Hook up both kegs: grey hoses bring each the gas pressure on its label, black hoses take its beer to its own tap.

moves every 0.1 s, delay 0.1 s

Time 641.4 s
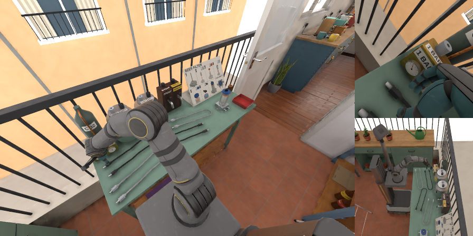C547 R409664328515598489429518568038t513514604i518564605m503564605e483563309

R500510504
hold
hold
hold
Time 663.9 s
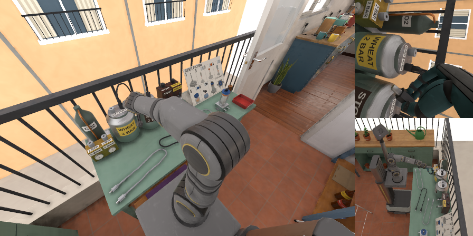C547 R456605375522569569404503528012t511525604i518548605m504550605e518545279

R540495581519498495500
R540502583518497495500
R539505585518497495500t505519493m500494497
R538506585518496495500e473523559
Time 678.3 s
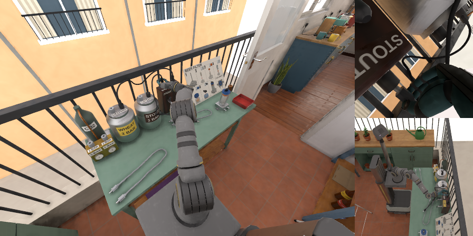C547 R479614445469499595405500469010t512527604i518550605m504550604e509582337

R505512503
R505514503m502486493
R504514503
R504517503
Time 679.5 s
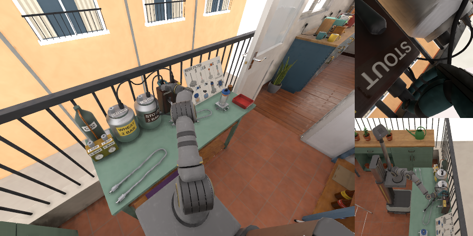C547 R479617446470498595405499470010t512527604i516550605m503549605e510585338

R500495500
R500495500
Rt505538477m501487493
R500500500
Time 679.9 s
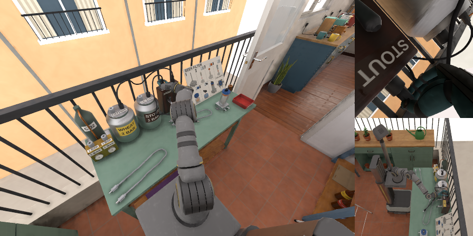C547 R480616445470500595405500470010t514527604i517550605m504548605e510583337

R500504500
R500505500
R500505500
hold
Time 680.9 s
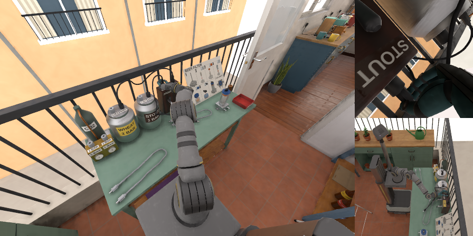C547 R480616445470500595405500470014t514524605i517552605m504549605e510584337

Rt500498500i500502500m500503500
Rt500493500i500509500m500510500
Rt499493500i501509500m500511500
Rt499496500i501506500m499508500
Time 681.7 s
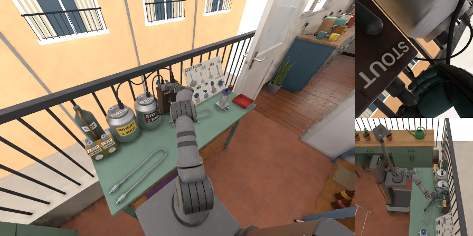C547 R480616444470501595405500470030t513518604i518560605m503560605e510583337

R523499440491486499500
R529506429487481493500
R533516429484478486500
R533526438481477478500
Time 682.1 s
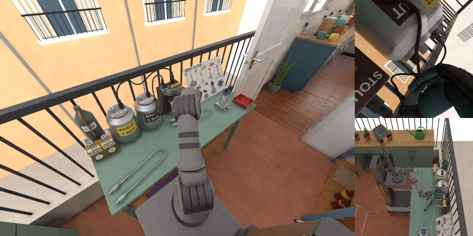C547 R487617424455512589411499455028t513519604i518559605m503560605e511572331

R532534449479476470500
R530538460478477465500
R528539468478478461500
R527540473479479458500
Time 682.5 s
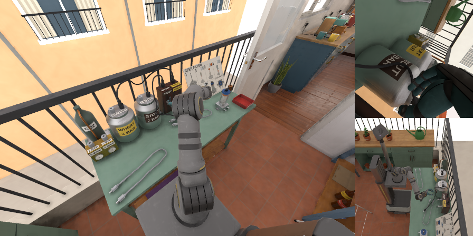C547 R497630407444548568428513432028t513519604i518559605m503560605e512569328

R525539475479480456500
R523537478479482456500
R521533480480484458500
R517527484484486463500
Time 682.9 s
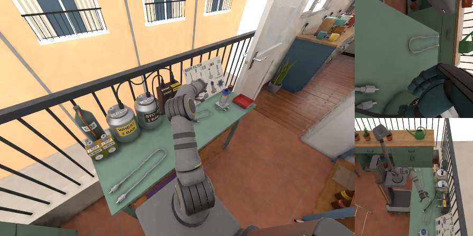C547 R506644397465585540455523414028t513519604i518559605m503560605e506574331

R513521488487489470500
R508514492491492479500
R505507496
R502502499498498495500
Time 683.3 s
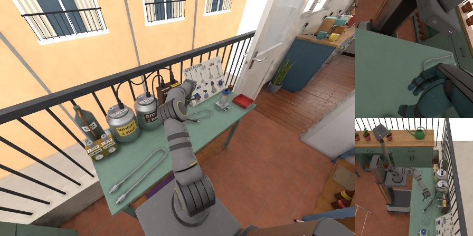C547 R512651392491597524474521406028t513519604i518559605m503560605e499581334

hold
R500500500
hold
B500496500
B501484501
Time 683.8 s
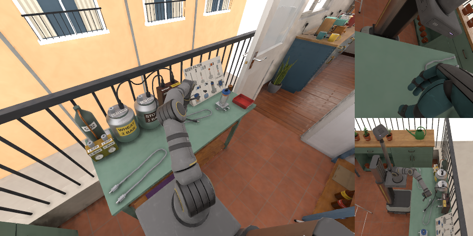C547 R512652392494597523475521405028t513519604i518559605m503560605e498582334

B501468501
B501454501
B502448501
B502450502
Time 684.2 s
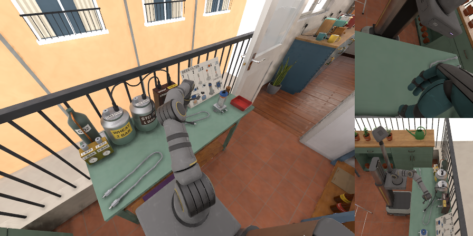C547 R512652392494597523475521406028t513519604i518559605m503560605e499582334

B502459502
B501473501
hold
hold
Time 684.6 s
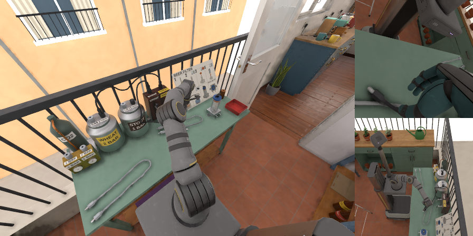C547 R512652392493597523475521405028t513519604i518559605m503560605e498582333

hold
hold
hold
hold
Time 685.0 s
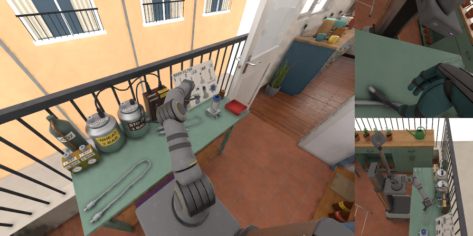C547 R512652392494597523475521405028t513519604i518559605m503560605e499582334

hold
R503506500
R505514500
R507524500
R507530500
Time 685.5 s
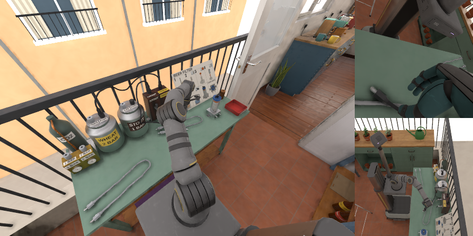C547 R513654392494597523475521406028t513519604i518559605m503560605e499583334

R505533501500501500500
R502531500
R501526500
R500519500
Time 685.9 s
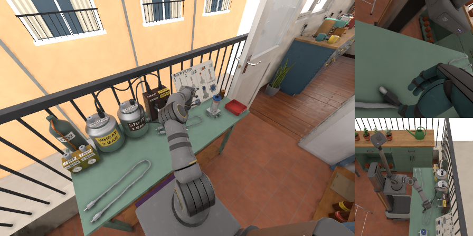C547 R514664392494597523474521406028t513519604i518559605m503560605e499588336

R500511500
R500505500
hold
hold
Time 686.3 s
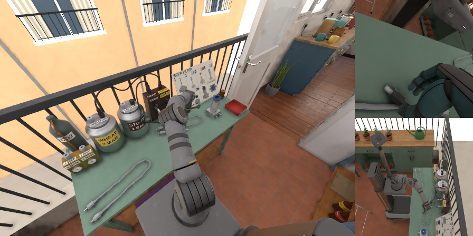C547 R515669392494597523474521406028t513519604i518559605m503560605e499590337

hold
R499510501501497500500
R499519501501494501500
R498522501
R499516500
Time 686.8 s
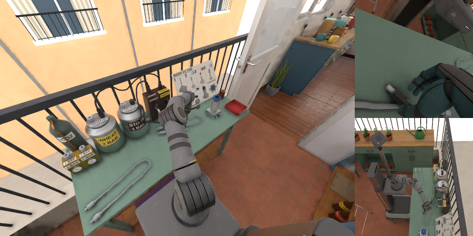C547 R514672392493597524477521405028t513519604i518559605m503560605e499592338

R499508500500499500500
hold
hold
hold
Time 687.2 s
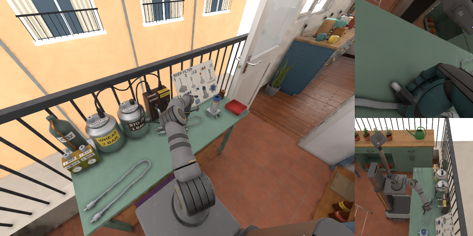C547 R514676392492597523479521404028t513519604i518559605m503560605e499594339

Rt500504500i500496500m500495500
hold
Rt500504500i500496500m500495500
Rt500504500i500496500m500495500
Rt500504500i500496500m500495500
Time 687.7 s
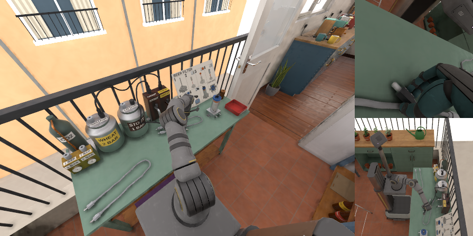C547 R514676392492597523479521405020t513523604i518555605m504555605e499594339

Ri500495500m500495500
Rt500499500i500497500m500495500
Rt500505499i500498499m500499499
Rt501513496i500494497m500498498
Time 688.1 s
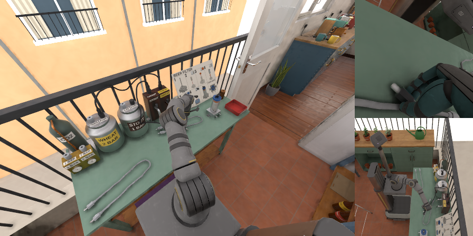C547 R514676392492597523479521405016t513523605i518552606m503550606e499594339

Rt502521493i499490496m500496497
R500500500t502520493i499489496
Ri499488496m500494498
Rt501515495i500489497m501495498
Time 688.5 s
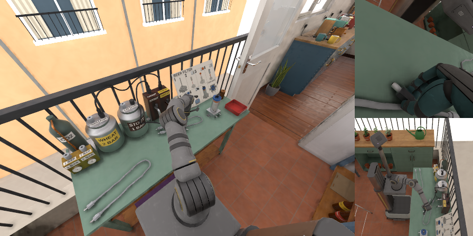C547 R514676392492597523479521405012t513527604i517552605m503550605e499594339

Rt501512496i500491497m501496498
hold
Rm500496499
hold
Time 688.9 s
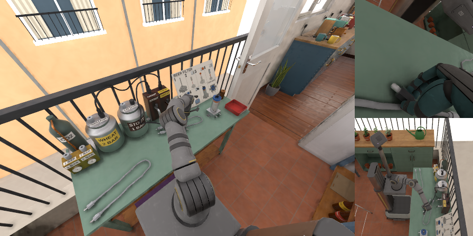C547 R514676392492597523479521405012t513526604i518551605m504550604e499594339

hold
R498484497501500503500
R493467493502501506500
R479450482502503515500
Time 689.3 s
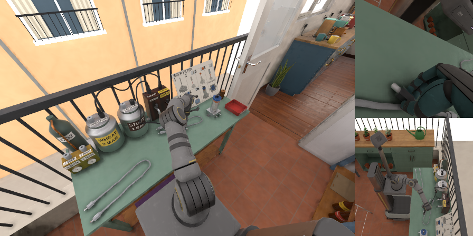C547 R514674392490597524479521405012t513526604i518551605m504550605e499593338

R465443471502504523500t502514495m500496498
R455440463501505531500t502516495i499490497m500495498
R450439460501505535500t502518493i499489496m500494497
R447440463503505537500t502519493
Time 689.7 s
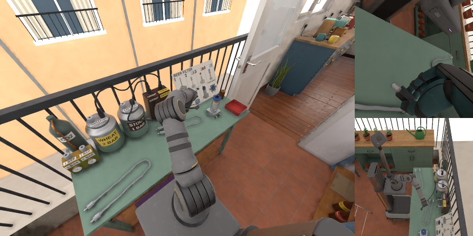C547 R501655383466590528469517407012t513526604i518551605m503550605e498576330

R444440469505504538500i499487495m500493497
R440443484508505537500t502519493
R437445500511506536500
R435450518514508534500
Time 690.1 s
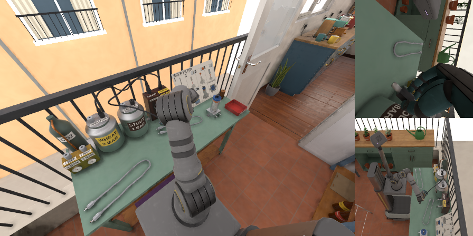C547 R481634374434566537458508410012t513527604i518551605m503550605e502561318

R436453530515511532500
R437457540515512530500
R438460545515513528500
R439466545514512525500
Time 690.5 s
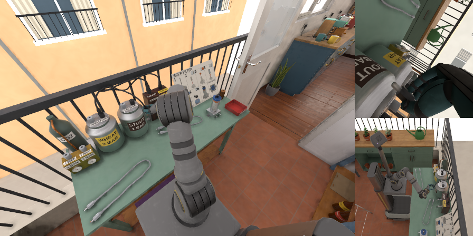C547 R459618385422531554445506417011t513526604i518551605m503549605e502558315

R443473541512512522500
R454486531509510517500
R468497521506508513500
R483503512
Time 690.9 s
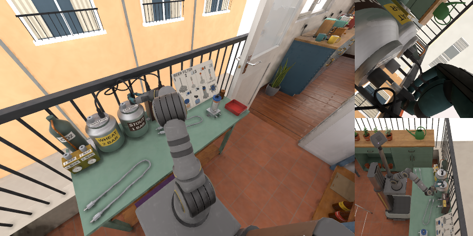C547 R441609398425505566434502425011t513526604i518551605m503549605e498563319

hold
Rt501514496i500491497m501496499
hold
R500500500500500501500
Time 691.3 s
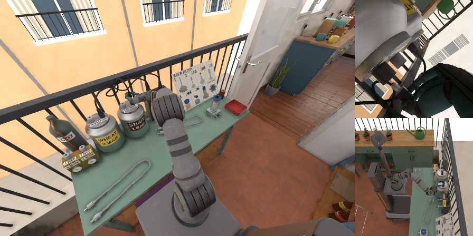C547 R438609400427501568432500427012t513526604i518551605m503550605e497566321

Ri499491497
hold
hold
R500501499
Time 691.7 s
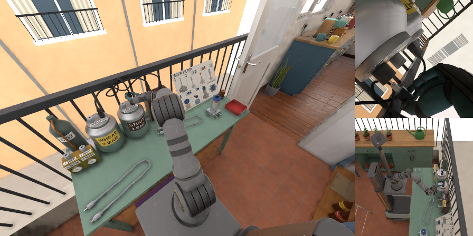C547 R438609400427500568432500427012t513526604i518551605m503550605e497566321

R501502497
R500504497
R500505498
R500506500
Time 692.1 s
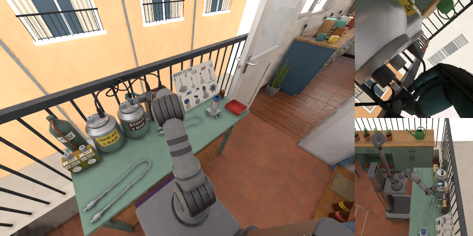C547 R438610399427500568432500427012t513526604i518551605m503550605e497565321

R500507500
hold
R500503500
hold
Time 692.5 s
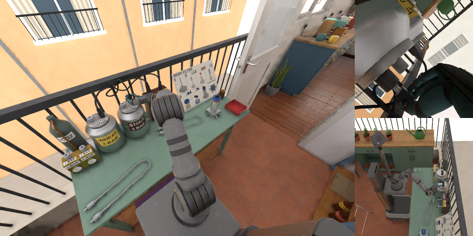C547 R438612399427500568432500427012t513526604i518551605m503550605e497566322

hold
R500502502t503522491i499486495m500493497
R500503503t504529486i499482492m500490495
R501505503t504531485i499480491
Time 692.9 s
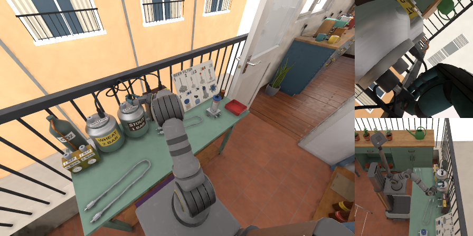C547 R438613399427500568432500427011t513527604i518551605m503550605e497566322

R501506503t505534482i498477489m501488494
R501508503t506537479i498475487m502487493
R501510504t507538477i500474486m502486492
R502511504
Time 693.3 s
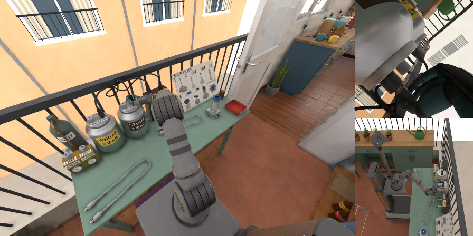C547 R438614400426499568432500426010t513528604i518551605m504550605e496568323

R503514505
R503515505i499473485
R502517505
R501513503
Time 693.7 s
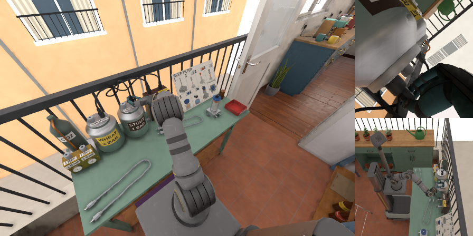C547 R438616401426498568432499426010t513529603i517552605m504550605e496569325

R500513502
R500513501
R499511499
R499507499
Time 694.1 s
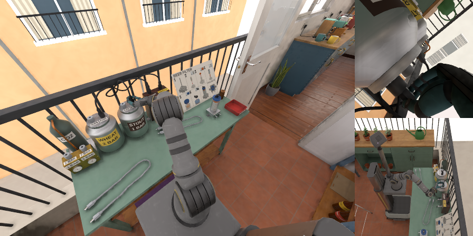C547 R438616401427498568432499427010t512529603i517552605m503551605e496570326

R499502499
R499497499
R499494499
hold
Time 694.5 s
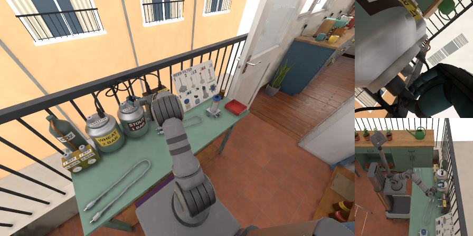C547 R438615400427500568432499427010t513528604i517552605m504550605e496568324

hold
R499500500
R499504500
R500505500
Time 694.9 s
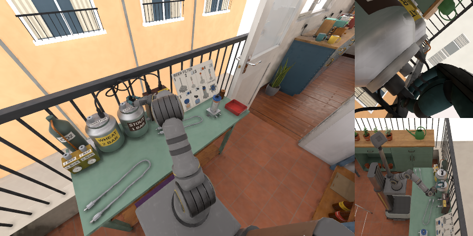C547 R438615400427500568432500427010t514528604i517551605m505550605e496568323

hold
hold
R499502500t503529486i499479491m500490496
R499501500t501511497i500493498m500496499
Rt500499500i499500500m500501500
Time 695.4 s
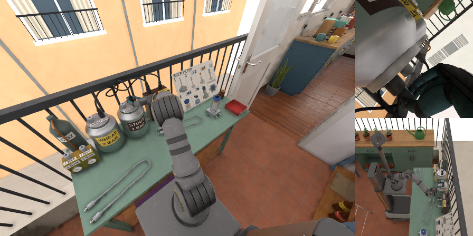C547 R438615400427499568432500427010t513528604i518551605m504550605e496568324

R499501500t500499500i499501500
Rt500499500i499502500m500502500
Rt500499500i500502500m500503500
Rt500495500i499506500m501506500
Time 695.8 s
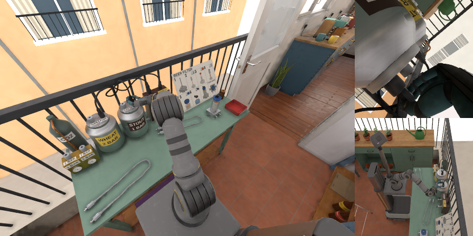C547 R438615400427500568432500427015t513525604i518553605m504551605e496568323

Rt500492500i500507500m500510500
Rt500492500i500505500m500507500
Rt500496500m499504500
R502499499t500501500i501500500m499500500
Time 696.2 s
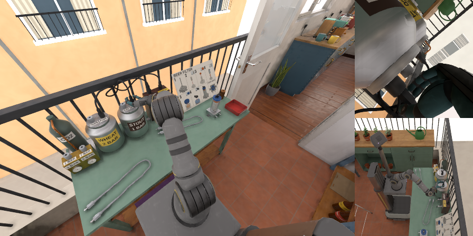C547 R438616400427500568432500427029t513518604i517560605m504560605e496568323

R511498490498501500500i500499500
R523497480495502500500m500499500
R538498468488506501500
R548501462481511502500
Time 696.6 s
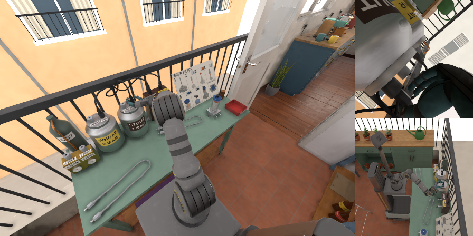C547 R441615397427501569431498428029t513519604i518559605m503560605e498565321

R551509464473519503500
R548518472467525503500
R540526485463530503500
R533531495462532502500
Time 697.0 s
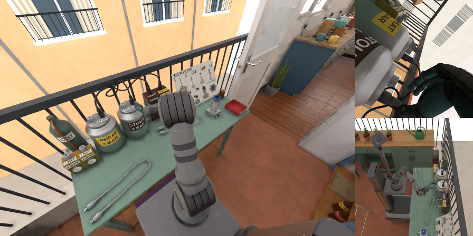C547 R457618386441519579419478445028t513519604i517559605m503560605e504555311

R526533502462534502500
R522534505462534503500
R519534506463535504500
R517534505464535504500
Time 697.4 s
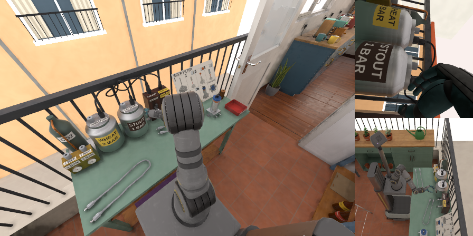C547 R469630385472554579408461494028t513519604i517559605m503560605e507551304

R515533504464535504500
R514532502465535505500
R514531502466536506500
R513531501467536507500
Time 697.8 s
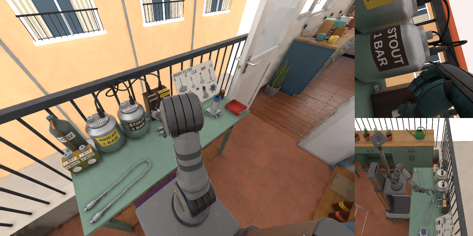C547 R475643386496583555419465547028t513519604i517559605m503560605e506550302

R512532500467537507500
R511533500468537506500
R509535502469534504500
R507537505472530503500
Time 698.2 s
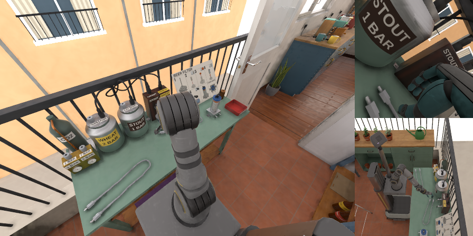C547 R480654385504598519451486586028t513519604i517559605m503560605e504552305

R504536507477521501500
R501532506483513500500
R500522504
R500511502496502500500
